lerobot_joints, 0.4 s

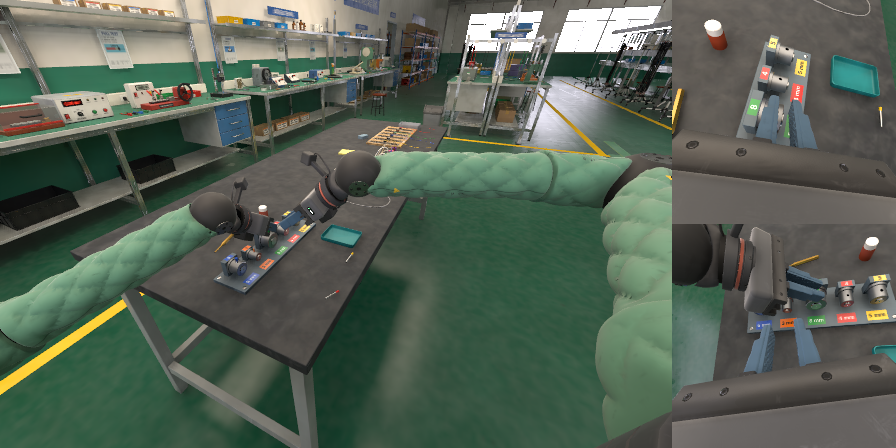R joints 97 64 -93 130 -105 43 25, 691 -151 160, 50 58 -64, 75 -66 0, 25. L joints 67 28 -68 110 47 -61 33, 800 -117 87, 55 -57 -61, -73 -69 -1, 14. Torso joints 513. Camera 141 -37 494, 78 -33 -53, -39 -92 0
{"right_j1.pos": 96.6, "right_j2.pos": 63.6, "right_j3.pos": -92.9, "right_j4.pos": 129.6, "right_j5.pos": -105.3, "right_j6.pos": 43.2, "right_j7.pos": 25.3, "right_grip.pos": 23, "left_j1.pos": 67.2, "left_j2.pos": 27.6, "left_j3.pos": -67.8, "left_j4.pos": 110.4, "left_j5.pos": 46.7, "left_j6.pos": -61.0, "left_j7.pos": 32.7, "left_grip.pos": 13, "t1.pos": 512.8}

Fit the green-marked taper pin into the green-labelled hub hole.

{"right_j1.pos": 96.6, "right_j2.pos": 63.5, "right_j3.pos": -92.9, "right_j4.pos": 129.2, "right_j5.pos": -104.9, "right_j6.pos": 43.1, "right_j7.pos": 25.1, "right_grip.pos": 23, "left_j1.pos": 67.0, "left_j2.pos": 27.3, "left_j3.pos": -68.2, "left_j4.pos": 109.6, "left_j5.pos": 47.4, "left_j6.pos": -61.2, "left_j7.pos": 32.4, "left_grip.pos": 13, "t1.pos": 511.3}
